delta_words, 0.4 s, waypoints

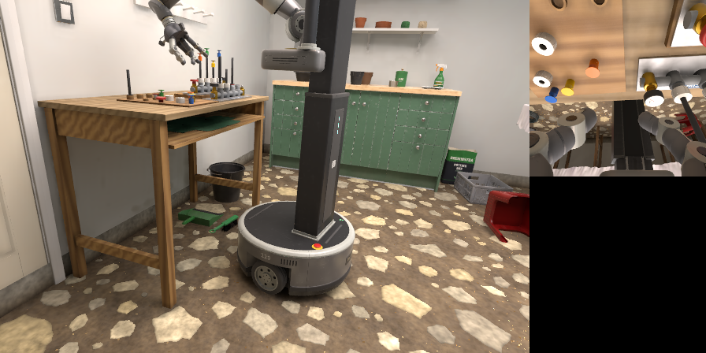R -372 -29 1607, 48 86 -18, 43 -5 90, 49, tips 0 -37 176, 30 124 158, 0 35 178, -30 124 157. Base. Camera 999, 1 32 95, 100 -5 0

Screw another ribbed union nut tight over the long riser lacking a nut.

R left 63 down 101 near 114 tipleft 1t500500500i500501499m500500500r500499501 B500500500
